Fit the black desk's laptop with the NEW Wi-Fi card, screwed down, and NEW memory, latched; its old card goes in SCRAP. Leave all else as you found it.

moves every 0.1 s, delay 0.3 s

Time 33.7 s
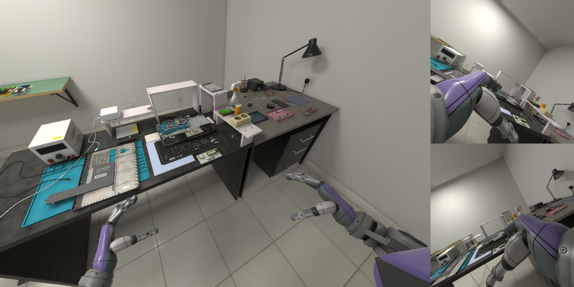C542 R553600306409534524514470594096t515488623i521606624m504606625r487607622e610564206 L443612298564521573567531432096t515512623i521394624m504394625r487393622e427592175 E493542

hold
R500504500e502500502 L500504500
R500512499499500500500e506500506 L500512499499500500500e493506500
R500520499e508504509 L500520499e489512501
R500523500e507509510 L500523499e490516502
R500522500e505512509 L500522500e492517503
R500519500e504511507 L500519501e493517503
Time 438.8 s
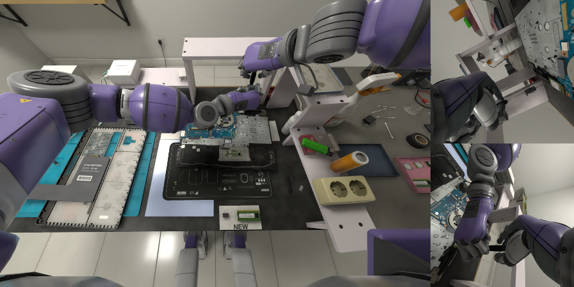C563 R526575350515581557403501525021t515529625i523565626m507564625r490540565e599504281 L528592353530515594405505529000t517464606i519446609m507456567r490458560e424552301 E500563

R501500501499492500500e487479502
R502500502500493499500e496493500 Lt504480487i505520484
R502500501500493500500
R501501500500492500500
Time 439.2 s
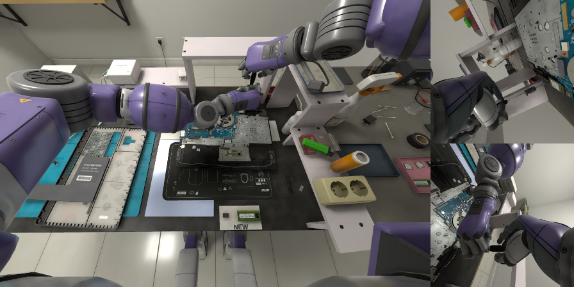C563 R526576350508581558401501512021t515529625i523565626m507564625r490540566e596498280 L528591353530515594405505529000t517464606i519446609m507456567r490458559e424552301 E500563

R500500500500491500500 Lt504479486i505521482m500499499r500500499
R502501500500492500500
R501500500500492500500 Lt505478485i506522481
R502500501500485499500
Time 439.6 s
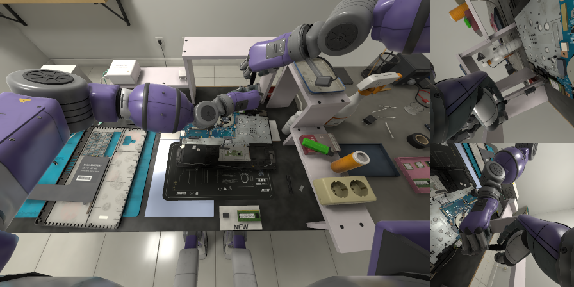C563 R527575350501581558400501501021t515529625i523565626m507564625r490540566e598499280 L528591353530515594405505529000t517464606i519446609m507456566r490458559e424552301 E500563

R503501501499476499500 Lt505477484i506523480m500500499
R504501501500471500500
R503500502500466500500e490520514 Lt505476483i506523479r500499499
R503500504500458499500
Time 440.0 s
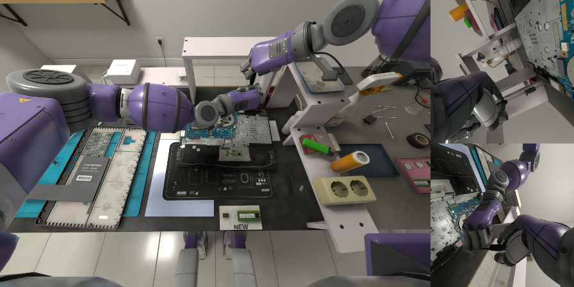C563 R527575350493582557401502485021t515529625i523565626m507564625r490540566e603512279 L528591353530515594405505529000t517464606i519446609m507455566r490458558e424552301 E500563

R502500505500452500500 Lt505475482i506524478
R502500505499450500500
R501500505500454499500 Lt505474481i506525477m500500499
R499501504500463498500
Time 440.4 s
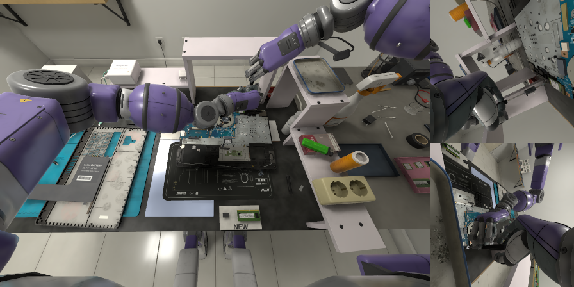C563 R527575351466582546422502438021t515529625i523565626m507565625r490540566e599523285 L528592353530515594405505529000t517463606i519446609m507455565r490457557e424552301 E500563

R499501503500473498500 Lt505473480i507526476r500500499
R500500502500487498500
Lt505473478i507527474m500500499
hold
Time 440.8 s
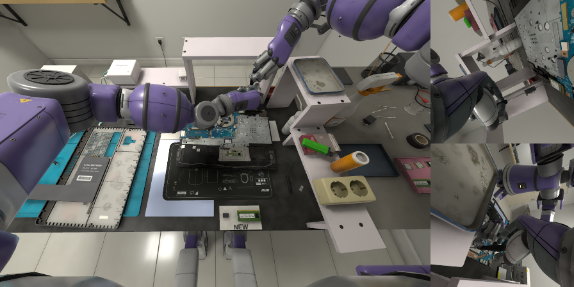C563 R527575351444581514477501403021t515529625i523565626m507565625r490540566e577528301 L528591353530515594405505529000t517463606i519446609m507455564r490457557e424552301 E500563

hold
hold
hold
Rt500502500i500498500m500499500
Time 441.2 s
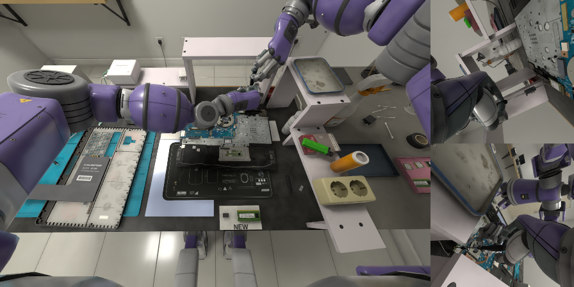C563 R527575351443582507489501401021t515529625i523565626m507565625r490540566e571528304 L528591353530515594405505529000t517463606i519445609m507455563r490457556e424552301 E500563

Rt500506500i500494500m500495500
Rt500506500i500494500
Rt500506500i500498500m500495500
Rt500503499i500497499m500499499
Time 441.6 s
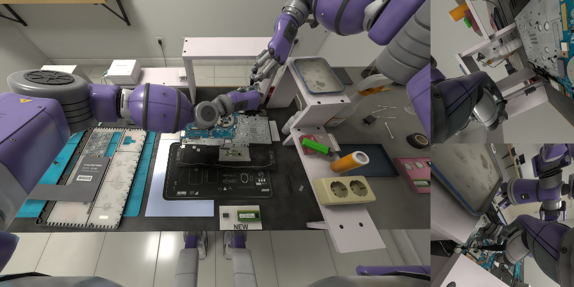C563 R527575351444582507488501401020t515529625i523564626m507564625r490540566e571528304 L528592353530515594405505529000t517463606i519445609m507455563r490457556e424552301 E500563

Rt501509497i499494498m499496498r500500498
Rt502516493i499490496m499493496r500500497
Rt502517493i498490496m499491496
Rt501513495i498491497m500492497r500500497
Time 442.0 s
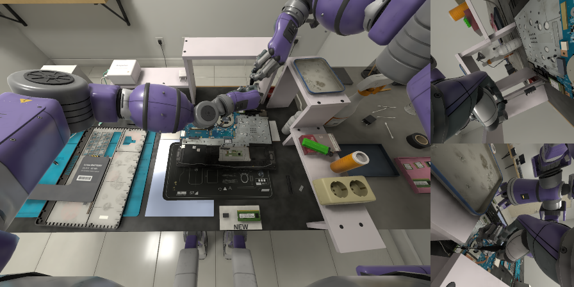C563 R527575351444582507488501401011t515535625i524561626m507561626r490540566e571528304 L528592353530515594405505529000t517463606i519445609m507455563r490457556e424552301 E500563

Rr500500497
hold
Rr500501497
R500500501
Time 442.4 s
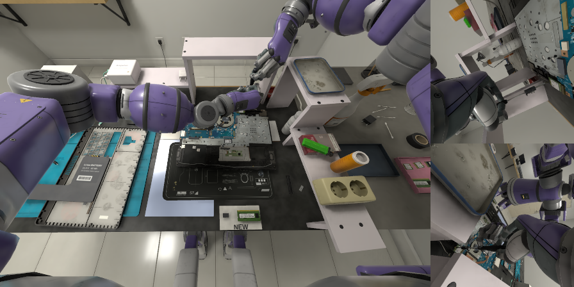C563 R527576351444583507488501401007t515537623i524558625m506560625r490540563e571528304 L528591353530515594405505529000t517463606i519445609m507455563r490457556e424552301 E500563

hold
Rr500501498
R500500500
hold
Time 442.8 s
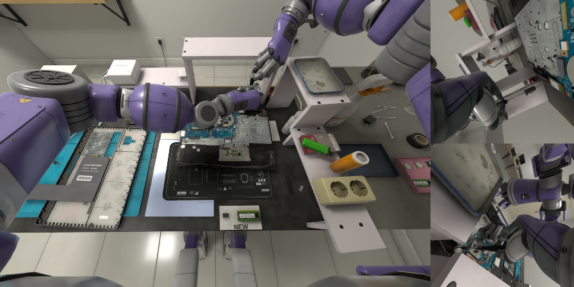C563 R527576351444582507489501401007t515537623i523558625m506560625r490541558e570528304 L528591353530515594405505529000t517463606i519445609m507455563r490457556e424552301 E500563

Rr500501499 Lt505475482i506526477
R500501501 Lt503488493i503514491
R500502501 Lt500501500i500501500
R500503500 Li500499500
R500504500t502515495i499491497m499492496 Lt500502500i500498500
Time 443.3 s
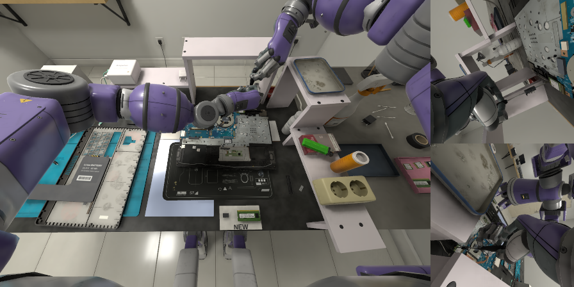C563 R527576351444582507489501401007t515537623i523558625m506560625r490543556e570528304 L528591353530515594405505529000t517463607i519445609m507455563r490457556e424552301 E500563

R500504500500507500500t502518494i499491497m499491496 Lt500502500i500497500
R500504498500516500500t503520492i498490496m499490495 Lt500504500i499496500
R501504496500529500500 L501498500t500507501i499492499m500501505r500502504
R500503495500541500500i498492497e559499466 L501496500t500504500m500502507r500502506
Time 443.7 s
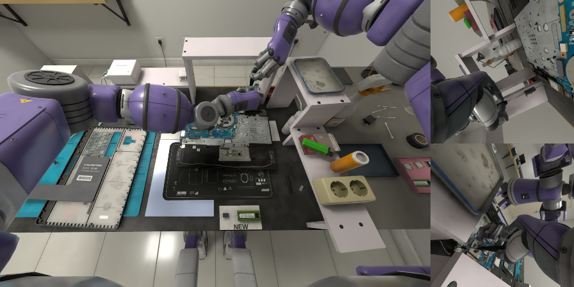C563 R527576352444582508487501401007t514536624i524557625m506559625r490543556e570528304 L528592353530515594405505530000t517465607i519444609m507455563r490457556e424553301 E500563

R499503495501547501500t505521492e557495461 L500496500t501502500i500496499m499501508r500502507
R497503495501548501500e547493461 Lm499500506r500501506
R497503495500545501500e535491466
R497504496500541501500e523487475 Lt500499500m500499502
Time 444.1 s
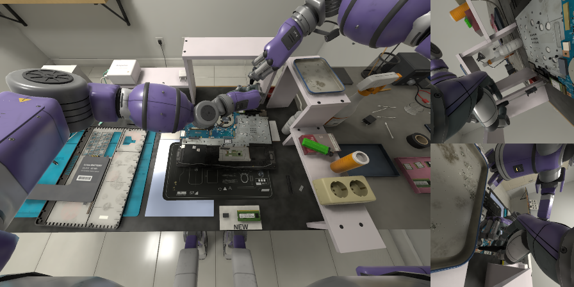C563 R527576351455583534443502418006t513536624i523556625m505559624r490543556e588528294 L528591353530515594405505530009t517470607i518436608m507457569r490459561e424552301 E500563

R497504497500537502500e513481484
R496503498500529502500e505477492 Lm500500501
R497503499500522501500e497472498 L500500501
R497503499500520500500e495476501
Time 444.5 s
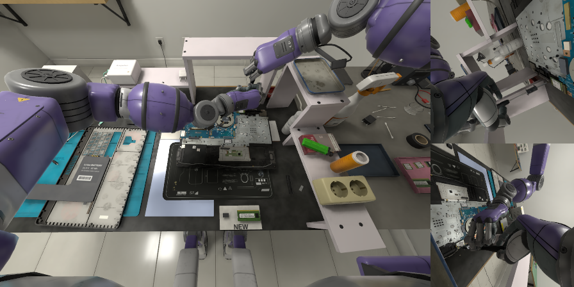C563 R527576351484582555405503469006t513536624i523556625m505559624r490543556e604523280 L528591353530515594405505530009t518470607i518436608m506456573r490460565e424552301 E500563

R498503498500519500500e496491502
R497504498500521501500e501509502
R497504500500526500500e499521507
R498503502500532500500e492519513 Le500501500
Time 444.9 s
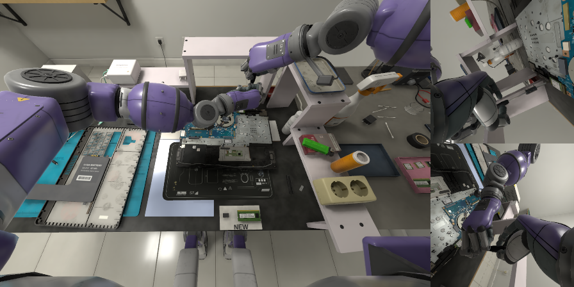C563 R527576350503581558400502502006t513537624i523556625m505559624r490543556e604512279 L528590353530515594405505530008t518469607i518436608m506457574r490460566e424552301 E500563

R497503502500536501500
R496503503501542501500
R496503503501547500500e457504537
R496503504501549500500
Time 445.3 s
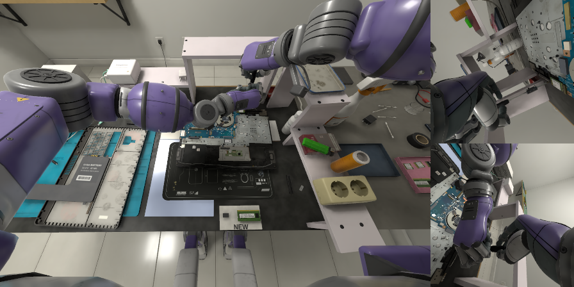C563 R526576350522581554406501535006t513537624i523556625m505559624r490543556e602517282 L528590353530515594405505529008t518469607i518436608m506457574r490460566e424552301 E500563

R496503504501548500500t506521492i498491497
R497503504501548500500e446506528
R499503504500547500500e447504522
R499503504500548499500e445493517
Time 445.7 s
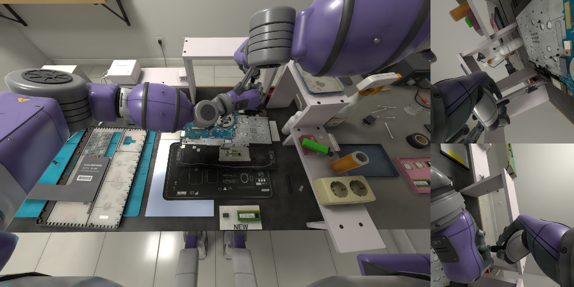C563 R525576351552582526456499590006t513537624i523556625m505559624r490543556e586520295 L528591353530515594405505529008t518469607i518436608m506457574r490460566e424552301 E500563

R500503505500548499500e443482512
R502502505501549500500e445484508
R503502505501548500500e450494504
R503502504501546500500e455505502
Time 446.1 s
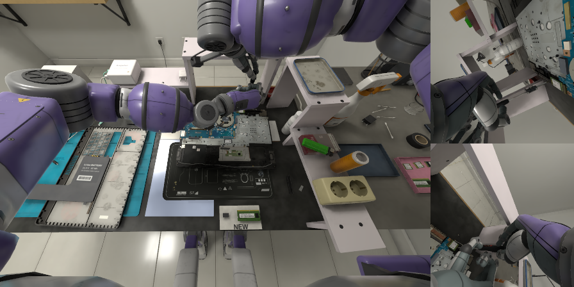C563 R525576351556582487524499597006t513537624i523556625m505559624r490543556e564520306 L528591353530515594405505529008t518469607i518436608m506457574r490460566e424552301 E500563

R503502503500543500500e459511499
R503502502500534500500e464510498
R502502501500523500500e472507497
R500502501501511500500
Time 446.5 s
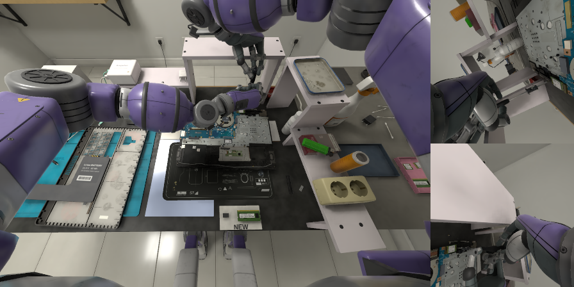C563 R525576352535582454581498559006t513537624i523556625m505559624r490543556e542516308 L528591353530515594405505529008t518469607i518436608m506457574r490460566e424552301 E500563

hold
hold
R500502498 Lt500499500i500502500
R501502498 Lt500496500i500506500
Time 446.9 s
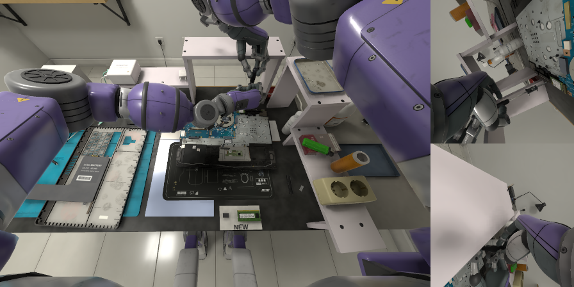C563 R525576352520582447594498534006t514537624i523557625m505559624r490543556e531519307 L528590353530515594405505530008t518469607i518436608m506457574r490460566e424552301 E500563

R501502498
Li501506499
R500502500 L500502500t500498499i501506499
L500503500i501506500
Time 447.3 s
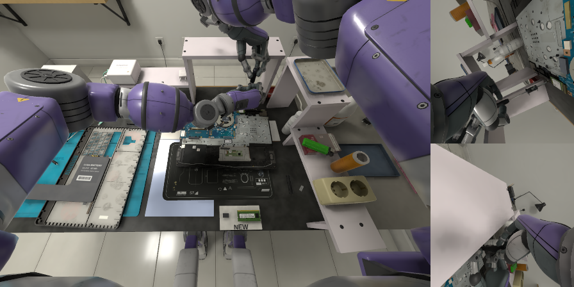C563 R526576352521582447594498534006t514537624i523557625m505559624r490543556e532519307 L528590353530515594405505530004t518467607i518439609m506457574r490460566e424552301 E500563

Lt500498500i499500500
Lt501498498i501504497
Lm500500499r500500499
Lt500498498i501505498m500500498
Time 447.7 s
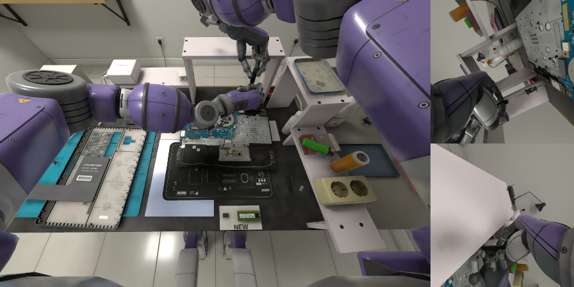C563 R525576352521582447594498534006t514537624i523557625m505559624r490543556e532519307 L528591352530515594405505530000t517465606i519445609m506457574r490460566e424552301 E500563

Lt500497499r500499498
Rt505516494i499493497m500493497 Lt500496499i500506498m500500498
R500501500t502505498i500498499m500497499 L500501501t501495498i501506497
Rt500499500i500501500m500501500 L500502501t501494497i502507496r500500499
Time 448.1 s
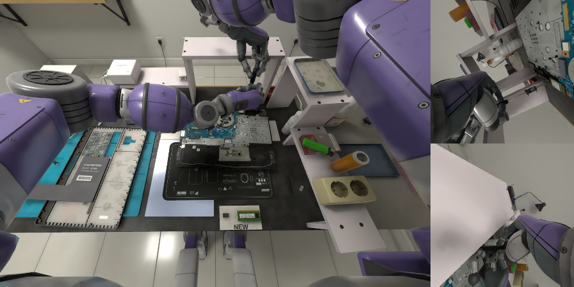C563 R525576352521582447594498534006t514537624i523557625m505559624r490543556e532519307 L528591353530515594405505530000t518465606i519445608m506457573r490460565e424552301 E500563

R501500499t500499500i499501500m500501500 Lt501493497i502508496m500500499
R501499499499499500500t500499500i499502500m500502500 Lt501492497r500500499
R500499499499490500500t500498500i500503500m500502500 Li500509496m500500499r500500499
R499499500500478500500t500496500i500504500m500504500 Lt501492496i500509495m500500499
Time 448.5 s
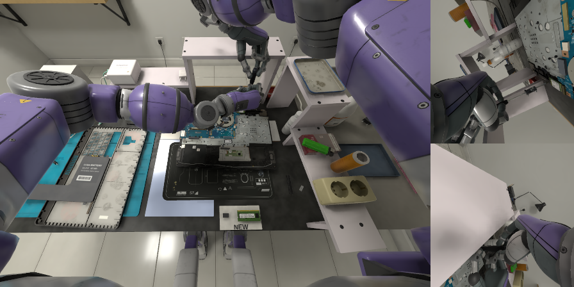C563 R525576352521582447594498534009t513534624i524557625m505560625r490543556e532519307 L528591353530515594405505530000t517465606i520445608m506457571r490459563e424553301 E500563

R498499499500465500500i500504500m500502500 Lt502491496i502510494
R497499497500456500500t501497500r500499502 Lt502490495i502511493m500500499r500500499
R497499495499451500500i500502500m501500500r500499505 Lt502489494i502512492
R498501494499449500500t501499500m501501500r500497506e543478492 Lt502488494i499513491
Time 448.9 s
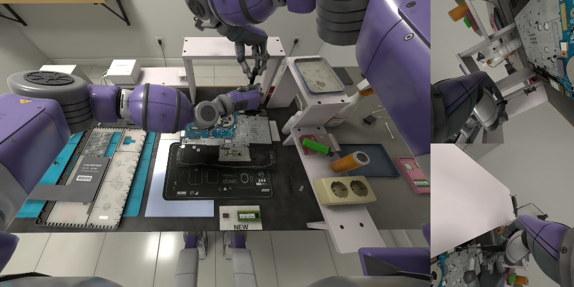C563 R526576352532582453584498555016t513531624i523561625m505563625r490543556e536514307 L528591353530515594405505529000t517464606i519446609m506457570r490459562e424553300 E500563

R498501494499449500500r500498506e548488491
R499501494499450500500i501501500r500499505e551489487 Lt503487493m500500499
R501501493499449499500e552488482 L500500500i502514491m500499498r500499498
R502501493499449499500e561501478 Lt504486492i503514490m500500497r500499497
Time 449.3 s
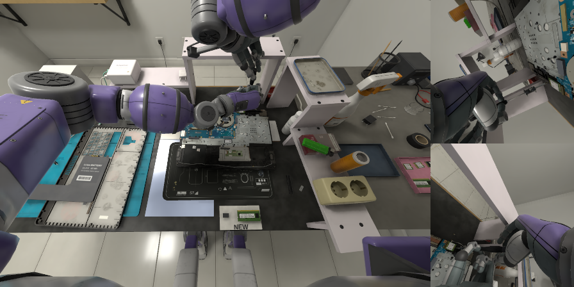C563 R526575351556582487525498597020t514529624i523564625m506564625r490540561e552503304 L528592353530515594405505529000t517464606i519446609m506457569r490459561e424553300 E500563

R503501494499450500500r500500501e567513473 Li503515490m500500497
R505502496499450500500e566520467 Lm500500497r500499497
R506502497498450500500e557521464
R507503498498452500500
